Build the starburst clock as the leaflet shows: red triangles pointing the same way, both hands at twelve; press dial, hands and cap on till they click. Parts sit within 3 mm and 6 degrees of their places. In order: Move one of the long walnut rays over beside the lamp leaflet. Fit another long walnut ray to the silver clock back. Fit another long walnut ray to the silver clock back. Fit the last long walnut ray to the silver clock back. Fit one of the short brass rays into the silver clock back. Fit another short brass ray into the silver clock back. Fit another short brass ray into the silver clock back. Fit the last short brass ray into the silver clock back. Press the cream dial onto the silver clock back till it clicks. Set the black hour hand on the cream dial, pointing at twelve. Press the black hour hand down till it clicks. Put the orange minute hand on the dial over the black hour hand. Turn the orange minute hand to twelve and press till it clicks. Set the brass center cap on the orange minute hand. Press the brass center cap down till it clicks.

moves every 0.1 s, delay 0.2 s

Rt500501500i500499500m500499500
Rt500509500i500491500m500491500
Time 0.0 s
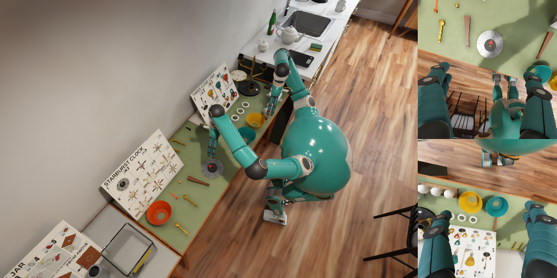C553 R591743498500600501468500405126t500425646i512574647m488574647e609710565 L508751434500600500531499595126t500575645i512426647m488426647e548715375

R500501500t500512500i500488500m500488500
Rt500511500i500489500m500489500
R500501500t500508499i500490499m500490499
Rt500506500i500489500m500489500
Rt500506500i500489500m500489500
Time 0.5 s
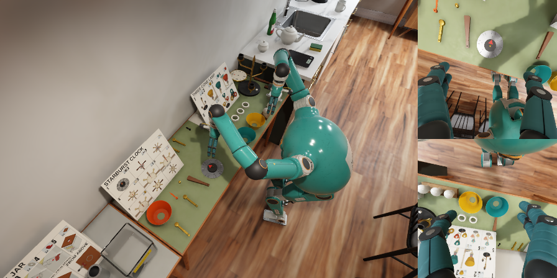C553 R591743498500600501468501405106t500438646i512561647m488561647e609710565 L508751434500600500531499595126t500575645i512426647m488426647e548715375

Rt500506500i500488500m500488500
Rt500507500i500489500m500489500
Rt500508500i500489500m500489500
Rt500508500i500488500m500488500 B500500494
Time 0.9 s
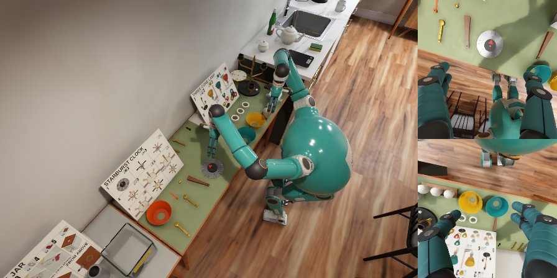C553 R591743498500600501468501405085t500445646i512547647m488547647e609710565 L508751434500600500531499595126t500575645i512426647m488426647e548715375

Rt500509500i500488500m500488500 B500500480
Rt500509500i500488500m500488500 B500500463
Rt500509500i500488500m500488500 B500500450
Rt500511500i500494500m500494500 B500500443
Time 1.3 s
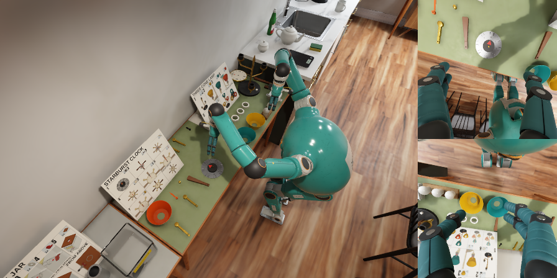C553 R593743500500600501464501407062t500455646i512534647m488534647e616710567 L507751440501600501535499594126t500575645i512426647m488426647e543715381

Rt500512500i500494500m500494500 B500500443
Rt500512500i500496500m500496500 B500500451
Rt500505500i500499500m500499500 B500500465
Rt500510497i500491497m500491497 B500500483
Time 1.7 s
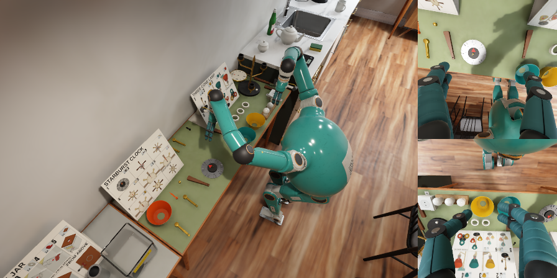C553 R602743509500600500449500414040t500468646i512525647m488525647e636710571 L508751465501600500550500586126t500575645i512426647m488426647e533715400

Rt500505500i500499500m500499500
Rt500511497i500492498m500492498
Rt500499501i500503501m500503501
Rt500499501
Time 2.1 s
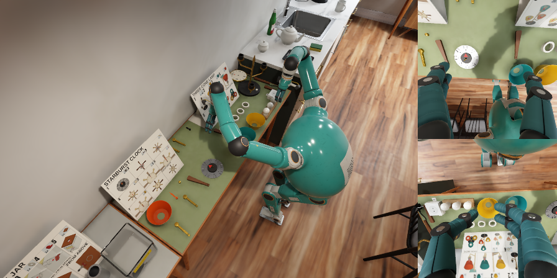C553 R605743511500600500445500416026t500477645i512520646m488520646e640710572 L509751471501600500554500584126t500575645i512426647m488426647e532715403

hold
hold
R501501505 L499500498
R504502512 L497500495
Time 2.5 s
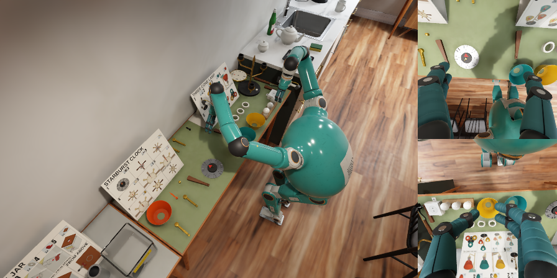C553 R605743511500600500445501416028t500477646i512522646m488522646e640710572 L509751471501600500554499584126t500575645i512426647m488426647e532715403

R509506529 L493500489
R513511546 L489500483
R517516560e549530527 L485500477
R519519568e559533523 L482500472
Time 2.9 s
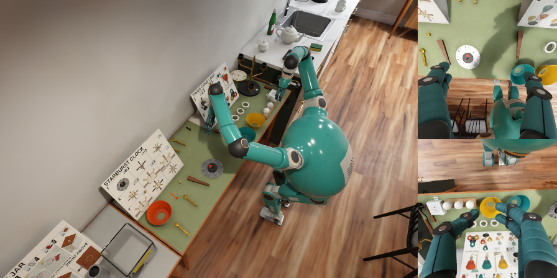C553 R608745521500600500445500416028t500477646i512522646m488522646e649716579 L506751467501600500554499584126t500575645i512426647m488426647e532716400

R520521569e560532515 L481500470
R520522570 L481500470
R520523570 L481500470
R520524571501500501500 L481501470
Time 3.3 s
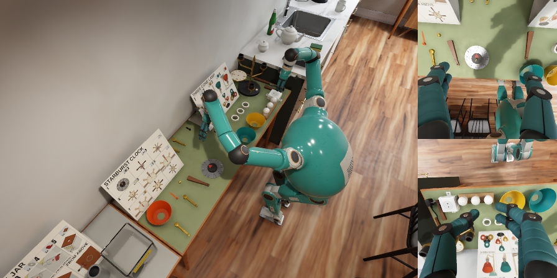C553 R616754550500600500445500416028t500477646i512522646m488522646e675731586 L498751455501600501554499584126t500575645i512426647m488426647e532719392

R520525571 L480500470
R520526570 L481500470
R519526570 L481500470e502502491
R519527571 L480500470e502501493
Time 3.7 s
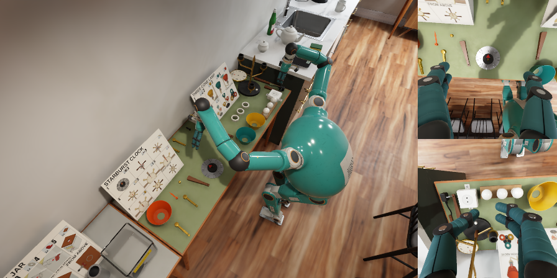C553 R626765581500600499445499416028t500477646i512522646m488522646e695738582 L489751442501600501554499584126t500575645i512426647m488426647e532722387

R519527570 L481500471e501503494
R519527567 L481501471e500503496
R515523556 L484501475
R511517543 L488500481
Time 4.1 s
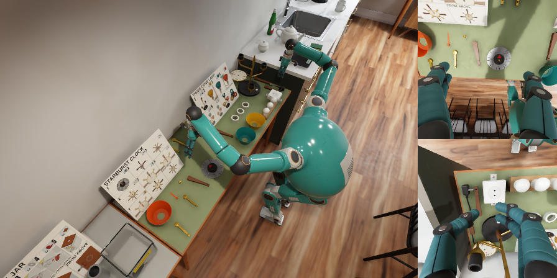C553 R635777611500600499445499416028t500477646i512522646m488522646e699740581 L481751428501600501554499584126t500575645i512426647m488426647e533723384

R506510527 L492500488
R502505513 L496500494
R499502505 L499500498
hold
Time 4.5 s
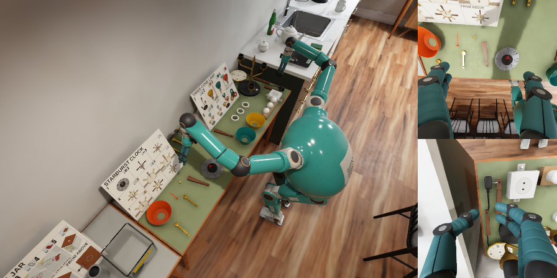C553 R640783627500600499445499416028t500477646i512522646m488522646e697740582 L476751421500600501554499584126t500575645i512426647m488426647e533724383

L500500500
hold
hold
hold
R499503500
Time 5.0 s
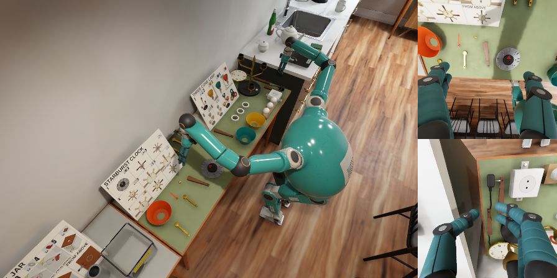C553 R640783628500600500445500416028t500477646i512522646m488522646e696740582 L476751421500600500554500584126t500575645i512426647m488426647e533724383

R497508501
R494518504
R490528506
R488534507
R486536508
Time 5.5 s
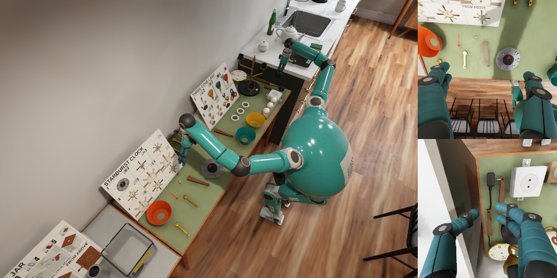C553 R638789629500600500445500416028t500477646i512522646m488522646e695741583 L476751421500600500554500584126t500575645i512426647m488426647e533724383

R484536510
R483535511
R483530510
R485524509e482505507
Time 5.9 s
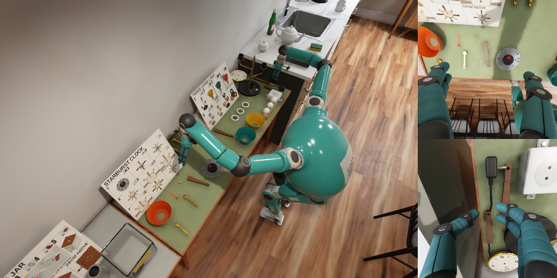C553 R631805633500600499445500416028t500477646i512522646m488522646e688744587 L476751421500600500554500584126t500575645i512426647m488426647e533724383

R489514506e487501504
R494506503
hold
hold
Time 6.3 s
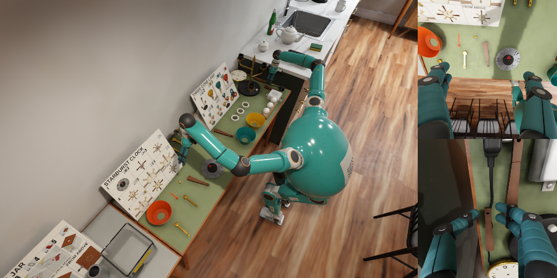C553 R625814636500600499445499416028t500477646i512522646m488522646e682745589 L476751421500600500554500584126t500575645i512426647m488426647e533724383

hold
hold
hold
R494507504
R489514508
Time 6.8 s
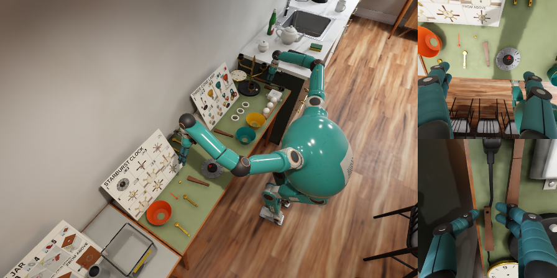C553 R625814636500600500445500416028t500477646i512522646m488522646e682745589 L476751421500600500554500584126t500575645i512426647m488426647e533724383

R491515505
R497511502
R501505500
hold
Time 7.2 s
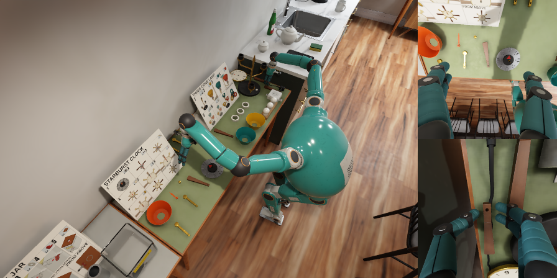C553 R622820639500600500445500416028t500477645i512522646m488522646e677747590 L476751421500600500554500584126t500575645i512426647m488426647e533724383

R500502500
hold
Rt500499500
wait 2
R500501499t500504500i500496500m500495500
R501500499
Ri500496500
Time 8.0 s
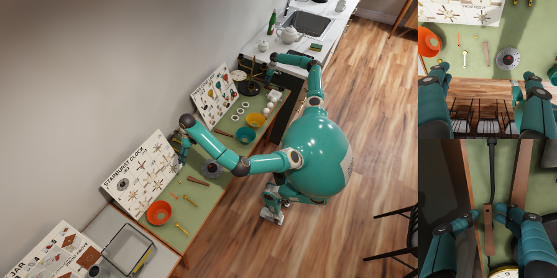C553 R622820638500600500445500416027t500477645i512521646m488521646e677747590 L476751421500600500554500584126t500575645i512426647m488426647e533724383

Rt500504500i500495500m500495500
R500499500t500504500m500495500
Rt500504500i500495500m500495500
Rt500504500i500495500m500495500
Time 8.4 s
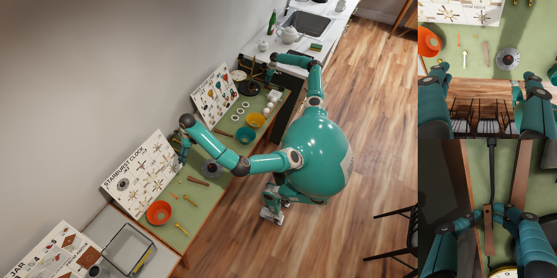C553 R623820638500600500445500416016t500483645i512516646m488515647e677747590 L476751421500600500554500584126t500575645i512426647m488426647e533724383

Rt500504500i500495500m500498500
Rt500499500i500498500m500501500
Rt500504498i500498498m500496498
Rt500508496i500495497m500493497
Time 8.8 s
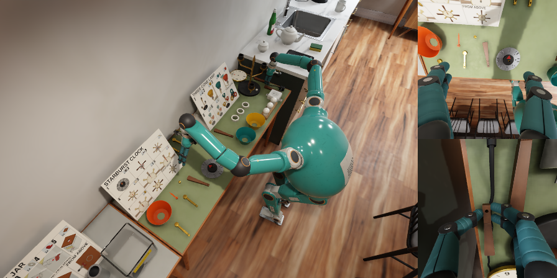C553 R622820638500600500445500416012t500484646i512513647m488513647e677747590 L476751421500600500554500584126t500575645i512426647m488426647e533724383

R500498499t500512495i500493497m500491497
R501494499
R506485497t500510496
R511477493
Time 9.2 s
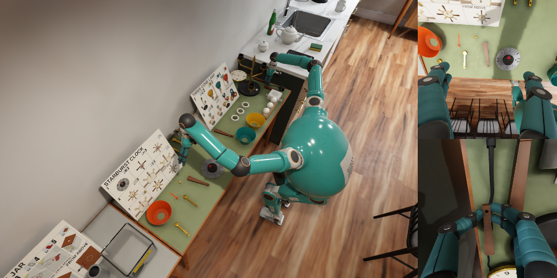C553 R623818638500600500445500416009t500486645i512513646m488513647e678747590 L476751421500600500554500584126t500575645i512426647m488426647e533724383

R519472486
R526470481
R529472479
R530475478
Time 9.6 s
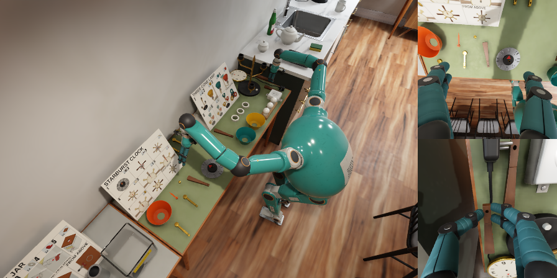C553 R631807632500600500445500416009t500486645i512513646m488513647e689743586 L476751421500600500554500584126t500575645i512426647m488426647e533724383

R529478478
R525482480
R517488487e517501490
R509494493
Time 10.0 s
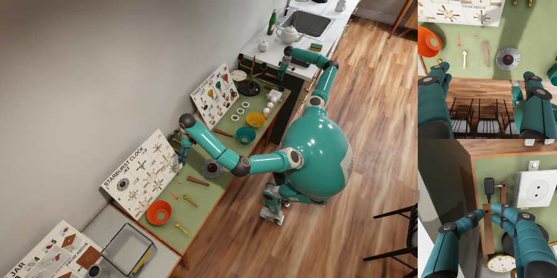C553 R643797623499600501445500416009t500486645i512513646m488513647e703740578 L476751421500600500554500584126t500575645i512426647m488426647e533724383

hold
hold
hold
R498499495
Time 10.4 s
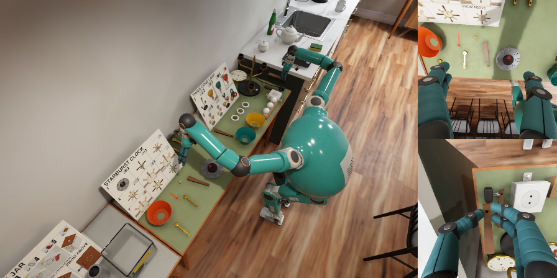C553 R645795621500600500445500416009t500486645i512513646m488513647e705741577 L476751421500600500554500584126t500575645i512426647m488426647e533724383

R495497488
R487493473
R479490459
R473490450
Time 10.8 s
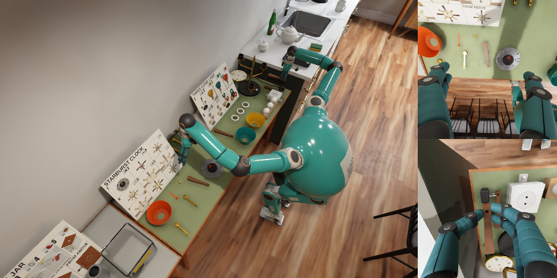C553 R642794615500600500445500416009t500486645i512513646m488512647e706741576 L476751421500600500554500584126t500575645i512426647m488426647e533724383

R470492446
R468494445
R466496446
R464497447
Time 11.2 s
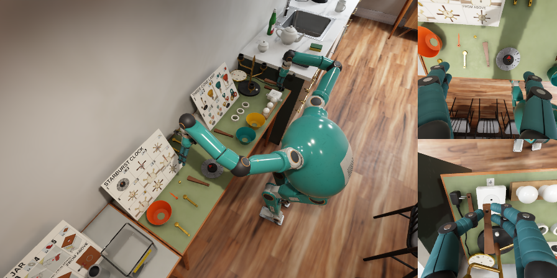C553 R630790592500600501445501416009t500486645i512513646m488512647e702740578 L476751421500600500554500584126t500575645i512426647m488426647e533724383

R464498447499500501500
R463499447
R462500449e447496515
R460501450e440493511
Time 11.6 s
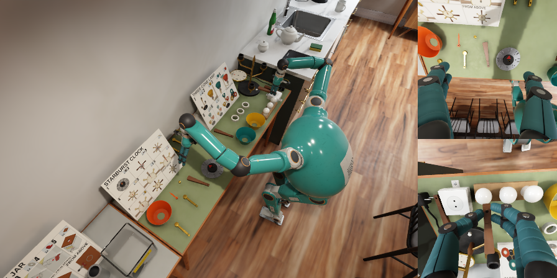C553 R614789569499600501445500416009t500486645i512513646m488512647e686739586 L476751421500600500554500584126t500575645i512426647m488426647e533724383

R459501451e434492505
R458503452e432494500
R456503453500500501500e431494493
R455504456
